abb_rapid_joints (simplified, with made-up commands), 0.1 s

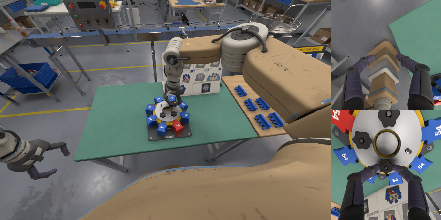R joints 93 10 -112 64 -71 11 105, 468 -180 112, 0 0 -100, 76 64 0, 24, tips 0 -20 145, 0 21 146. L joints 107 59 -117 130 -75 -2 -55, 289 347 152, 0 0 -100, 83 -56 0, 47, tips 0 32 146, 0 -32 146. Torso joints 580. Base. Head -17 54. Camera 88 -21 619, 55 -17 -82, -30 -95 0
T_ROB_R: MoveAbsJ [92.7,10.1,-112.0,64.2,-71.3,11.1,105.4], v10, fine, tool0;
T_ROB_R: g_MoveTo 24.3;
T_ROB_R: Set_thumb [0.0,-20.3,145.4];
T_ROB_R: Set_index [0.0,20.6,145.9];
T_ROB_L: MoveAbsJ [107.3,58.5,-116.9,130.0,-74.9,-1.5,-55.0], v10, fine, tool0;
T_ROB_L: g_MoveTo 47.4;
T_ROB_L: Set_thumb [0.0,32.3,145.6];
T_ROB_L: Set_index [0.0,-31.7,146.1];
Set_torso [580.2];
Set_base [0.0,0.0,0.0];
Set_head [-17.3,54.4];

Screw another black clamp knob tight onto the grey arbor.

T_ROB_R: MoveAbsJ [92.3,9.9,-111.0,63.3,-72.2,10.7,109.7], v40, fine, tool0;
T_ROB_R: g_MoveTo 20.4;
T_ROB_R: Set_thumb [0.0,-21.9,145.4];
T_ROB_R: Set_index [0.0,21.1,146.0];
T_ROB_L: MoveAbsJ [107.3,58.5,-116.9,129.9,-74.9,-1.5,-55.0], v10, fine, tool0;
T_ROB_L: g_MoveTo 47.5;
T_ROB_L: Set_thumb [0.0,32.2,145.6];
Set_head [-17.2,54.4];
